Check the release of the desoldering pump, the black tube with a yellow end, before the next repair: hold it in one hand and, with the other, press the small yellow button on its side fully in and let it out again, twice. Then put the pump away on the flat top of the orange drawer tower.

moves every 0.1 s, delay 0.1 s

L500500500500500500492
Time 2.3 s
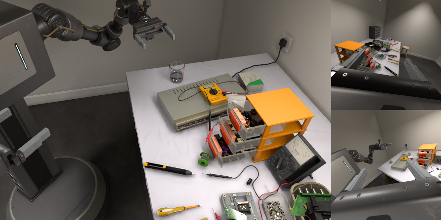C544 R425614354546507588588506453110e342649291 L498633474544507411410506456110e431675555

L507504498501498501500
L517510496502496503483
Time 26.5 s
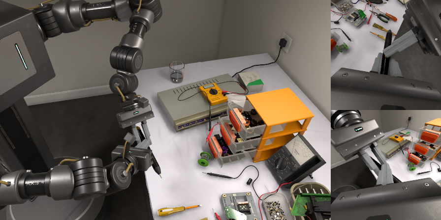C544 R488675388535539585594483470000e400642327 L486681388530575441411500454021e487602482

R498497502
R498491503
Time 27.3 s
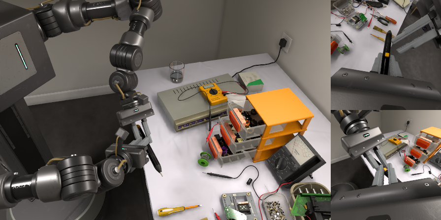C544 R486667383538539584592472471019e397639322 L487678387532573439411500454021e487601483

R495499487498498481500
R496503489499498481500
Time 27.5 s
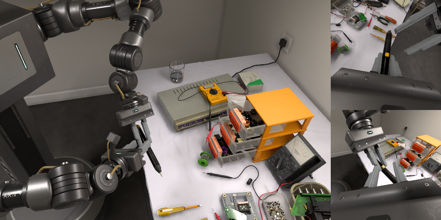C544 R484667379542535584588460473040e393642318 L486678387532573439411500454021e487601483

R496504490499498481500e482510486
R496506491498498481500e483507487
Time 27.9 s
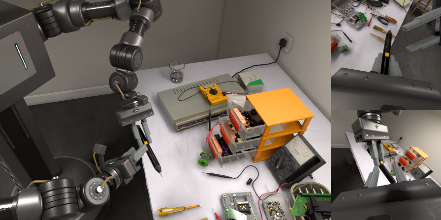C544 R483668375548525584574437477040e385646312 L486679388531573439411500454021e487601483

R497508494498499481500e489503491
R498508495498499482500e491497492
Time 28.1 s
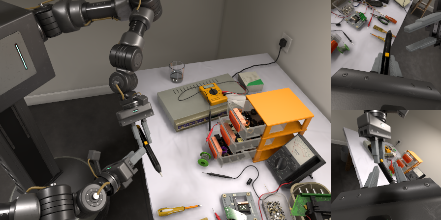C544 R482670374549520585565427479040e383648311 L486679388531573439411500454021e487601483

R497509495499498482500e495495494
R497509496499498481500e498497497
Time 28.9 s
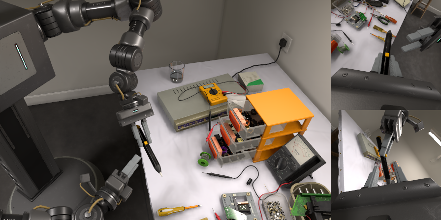C544 R481678372550498587520403486040e383648311 L486679388531573439411500454021e487601483

R502505507500499489500e509513516
R502502506500500494500
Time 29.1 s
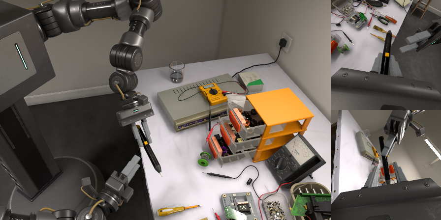C544 R481679373549494587510401487040e385651315 L487679388531573439411500454021e487601483

hold
hold
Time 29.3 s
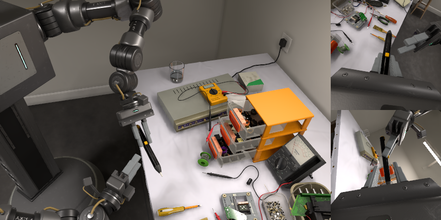C544 R481680374548492587507401487040e387653317 L487679388531573439411500454021e487601483

hold
hold
R504499508501500501500
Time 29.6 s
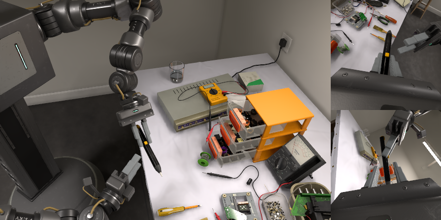C544 R481680374549492587507401487040e387653317 L486679388531573439411500454021e487601483

R508499516503500501500e511504514
R511499523504500502500e516505521
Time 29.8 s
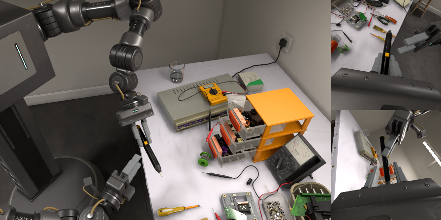C544 R482680375549492587507401487040e387653318 L486679388531573440411500454021e487601483

R512499525504500502500e517504523
R511498522e514502519
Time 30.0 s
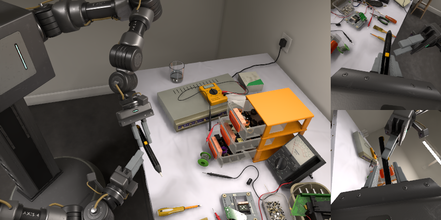C544 R484679379549490587508402484040e390654322 L486679388532573440411500454021e487601483

R508498517501500500494e511501515
R506498511e507500510
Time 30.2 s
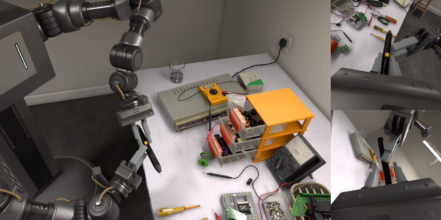C544 R486679384549489587509402482040e393655326 L487679388531573439411500454021e487601483

R504499507
hold
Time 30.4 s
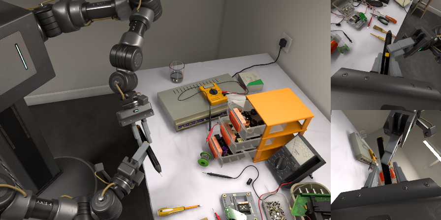C544 R488679387548488587509402482037e395655328 L487679388531573439411500454021e487601483

hold
R500500500500500500466
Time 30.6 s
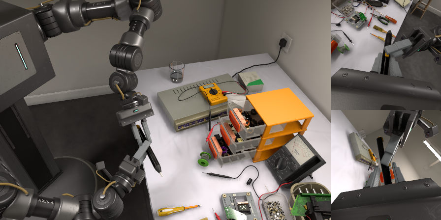C544 R488679388548488587509402482034e396655329 L487679388531573439411500454021e487601483

hold
hold
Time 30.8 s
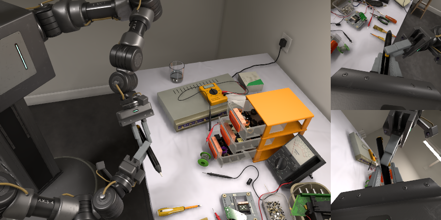C544 R488679387549488587509402482024e396655329 L487679388531573440411500454021e487601483

hold
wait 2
R499504501
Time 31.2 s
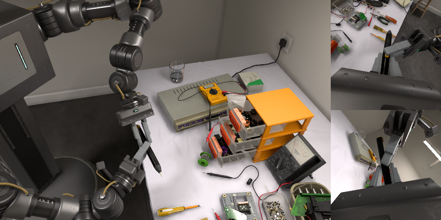C544 R488679388548488587509402482023e396655329 L487679388531573440411500454021e487601483

R499507501
R499507501
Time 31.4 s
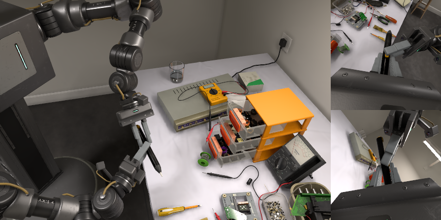C544 R488679388548488587509402481023e396656329 L486679388532573440411500454021e487601483

hold
hold
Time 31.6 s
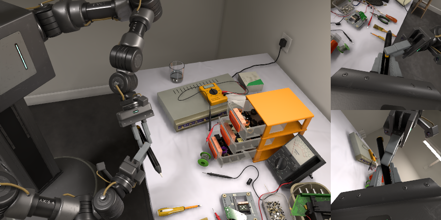C544 R488680388549488587509402481023e395657330 L487680388531574440411501454021e487601482

R499500500499500501517
R499497500
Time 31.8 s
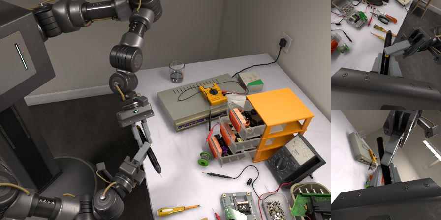C544 R488680388549488587509402481023e395657330 L486680388531574440411501454021e487601482

R500497500
R499500498
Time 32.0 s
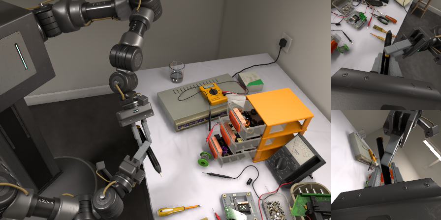C544 R488679388549488587510402481037e395655329 L487678387532573439411500454021e487601482

R495501490
R488502479
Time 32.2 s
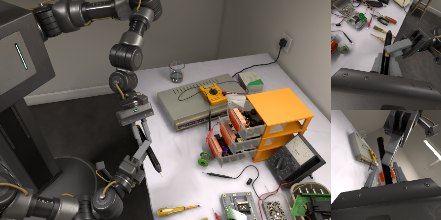C544 R488679387549489587510402482040e395655329 L487678388532573439411500454021e487601483

R480503466
R475504457 L500499500
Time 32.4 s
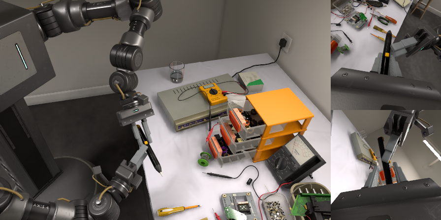C544 R485679382549489587510402482040e393655326 L487679388531573439411500454021e487601483

R472504452 L505494502500499500500
R472504452500500499540 L511488504500498500500
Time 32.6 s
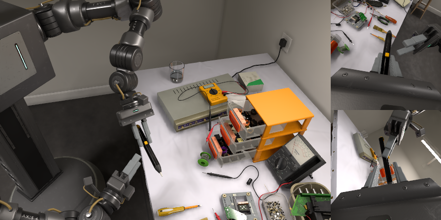C544 R480681372549489587510402482040e389655320 L487678388531573439411500454021e487601483

R475503459500499499540 L519481507499496499500e497485509
R479503467500499500540 L527476510499495499500
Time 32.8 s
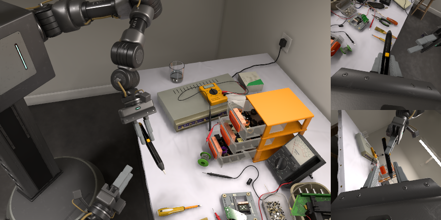C544 R474681363549489586509402482050e384655315 L489676389533573440412500452021e487600484

R485501476500500500540 L536471513499493498500
R490501483500500500539 L542470517498492498500
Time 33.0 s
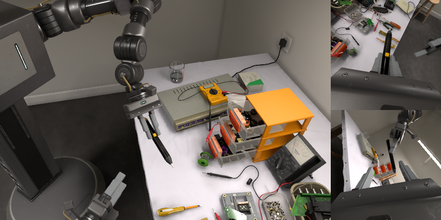C544 R470682356548489587510402482078e380656312 L496670391536572441414500449021e486596487

R495500491 L546470521498490498500
L547474524498489498500
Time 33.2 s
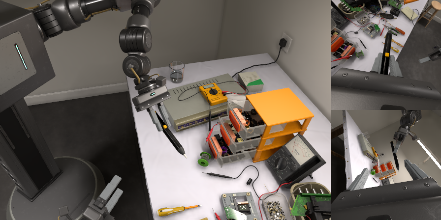C544 R468682353548489587509402482107e377656310 L505664394540571442417501444021e485593492

L549477523498489497500
L550480523498489497500e497495516
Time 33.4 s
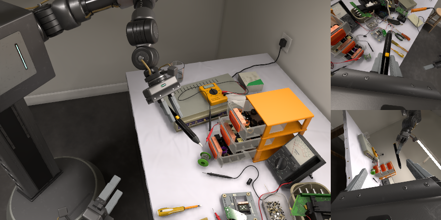C544 R468682353548489587509402482110e377656310 L514659399546570444422501437021e484592496

L552482524498488497500e497496513
L552485524498488497500e498499510
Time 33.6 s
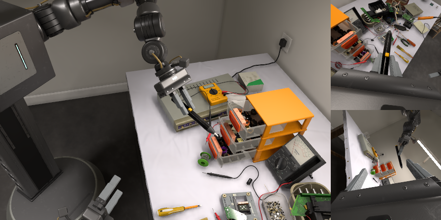C544 R468682353548489587509402482110e377656310 L525655404551568447427502431021e484591500

L552489524498488497500e500504507
L553490524497488497500e501503503
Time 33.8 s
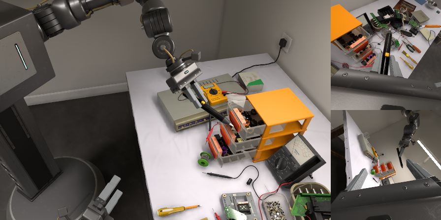C544 R468682353548489587509402482110e377657310 L536652409557566451433502426021e484591502

L553493523497488497500
L553496523498488497500
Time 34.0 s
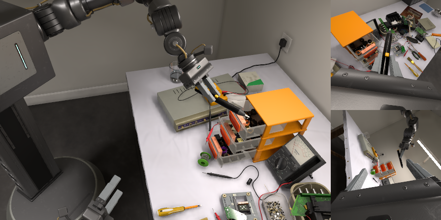C544 R468682353548489587509402482110e377656310 L547650414562564454440501420021e484592503

L554499523498488497500
L554502522498489497500
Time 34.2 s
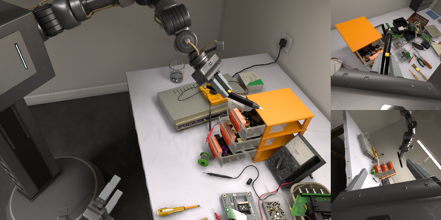C544 R468682353548489587509402482110e377657310 L558650418566563459447501415021e484593502

L554507521498489497500
L553510520498489497500
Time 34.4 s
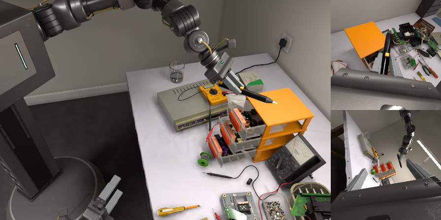C544 R468682353548489587509402482110e377657310 L569650423571561464454501411021e485595500

L550517516498491497500
L548522514499493498500
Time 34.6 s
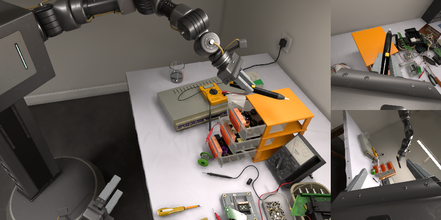C544 R468682353548489587509402482110e377656310 L580653427574559468460500408021e486599495

L539526508499496498500
L529526503
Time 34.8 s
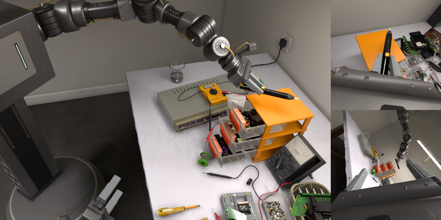C544 R468682353548489587509402482110e377656310 L590657430576558471464500407021e488604489

L518523500
L510516498
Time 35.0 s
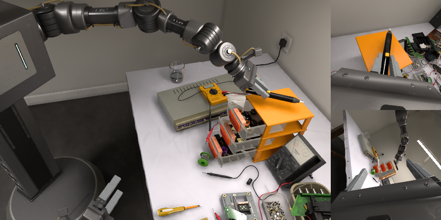C544 R468682353548489587509402482110e377656310 L595663430576558471465500406021e488610482

L504509498
L501503498
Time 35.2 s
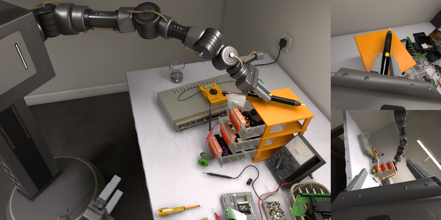C544 R468682353548489587509402482110e377656310 L597666430577557471465500406021e488615478

hold
hold
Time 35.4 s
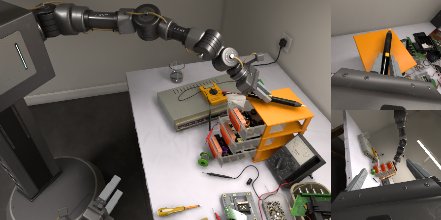C544 R468682353548489587509402482110e377657310 L597666430577557471465500406021e488616477

hold
L500501500
L500503500
L500505500
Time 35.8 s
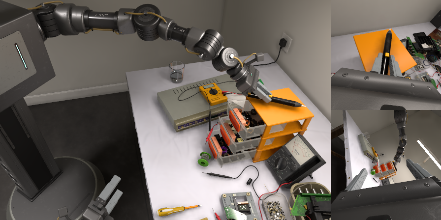C544 R468682353548489587509402482110e377657310 L597666430577557471465500406021e488616477

L499506500
L499506500
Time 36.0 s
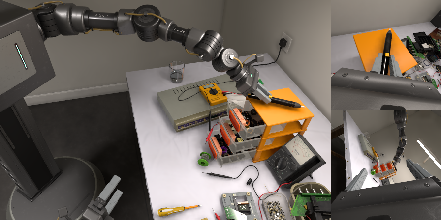C544 R468682353548489587509402482110e377657310 L597667430577557471465500406021e488617476

L500506500
L500505500
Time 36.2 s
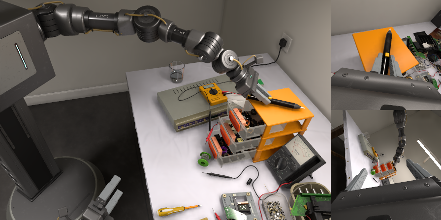C544 R468682353548489587509402482110e377657310 L597669430577557471465500406021e488617477

L500507500
L500509500
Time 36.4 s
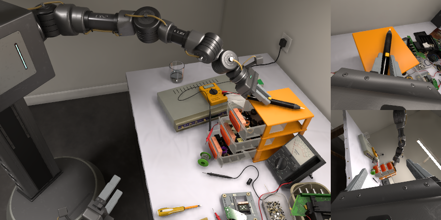C544 R468682353548489587509402482110e377657310 L597669430577557471465500406021e488618476

L500501500
hold
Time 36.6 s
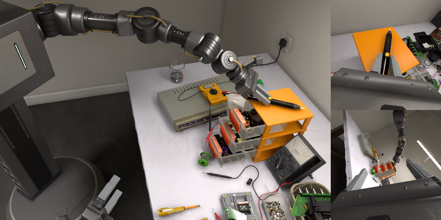C544 R468682353548489587509402482110e377657310 L597669430577557471465500406021e488618476

hold
hold
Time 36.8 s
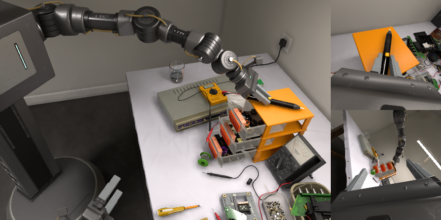C544 R468682353548489587509402482110e377657310 L597669430577557471465500406021e488618477

hold
hold
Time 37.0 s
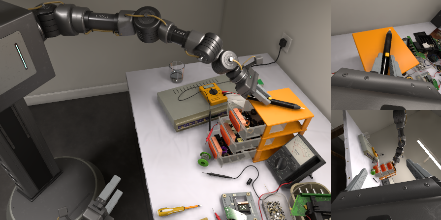C544 R468682353548489587509402482110e377657310 L597669430577557471465500406021e488618477

L500501500501500501515
hold
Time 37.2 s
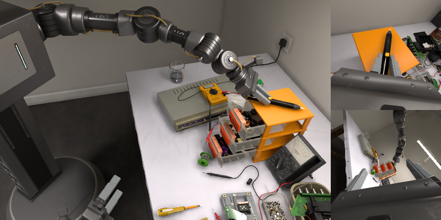C544 R468682353548489587509402482110e377657310 L597669430577557471465500406021e488618477

hold
hold
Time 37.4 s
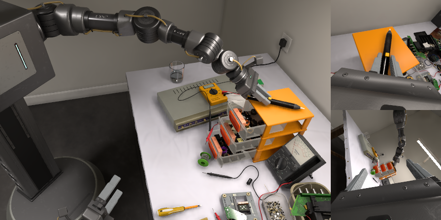C544 R468682353548489587509402482110e377657310 L597669430577557471465500406030e488618476

L499495500
L496488501
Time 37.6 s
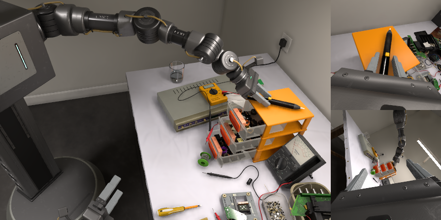C544 R468682353548489587509402482110e377657310 L597670430577558471465500406036e488618476

L493479503500500500540
L487471505499500500540
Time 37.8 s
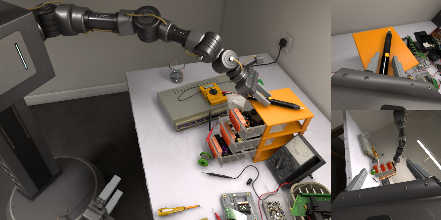C544 R468682353548489587509402482110e377657310 L597668430577558472465500406036e488616477

L479467508500500500540
L471465511500500500540
